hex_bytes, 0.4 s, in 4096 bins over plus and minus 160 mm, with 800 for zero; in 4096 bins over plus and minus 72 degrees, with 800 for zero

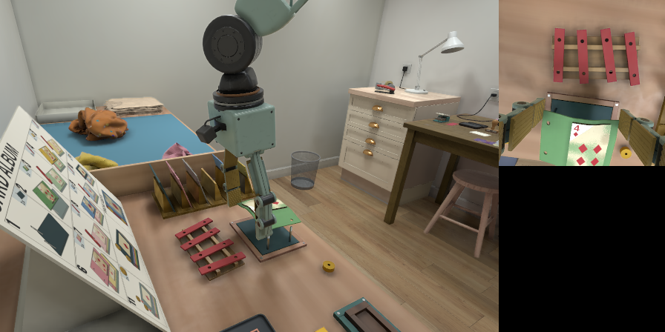R 8 342 531, 10 99 6, -48 0 88, 122. Base. Camera 1218, 1 40 92, 100 -3 0

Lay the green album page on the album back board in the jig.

80080482B8008008004E7800800800
